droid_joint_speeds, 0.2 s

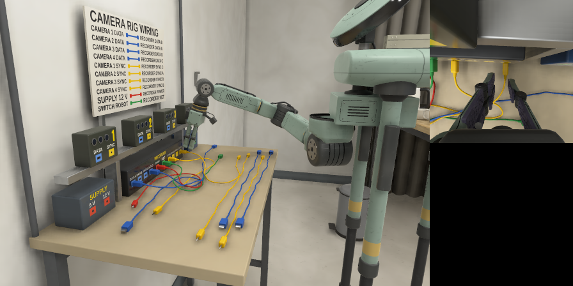R joints 70 97 -70 95 92 -95 24, 764 -195 78, 27 1 -96, 3 -100 0, 26. Torso joints 580. Base. Camera 336 999 381, 25 -94 -23, -97 -26 0

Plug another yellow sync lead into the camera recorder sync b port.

[0.15, -0.02, 0.21, 0.61, 0.23, -0.08, 0.00, 0.53, 0.005, 0.000, 0.000, 0.00]
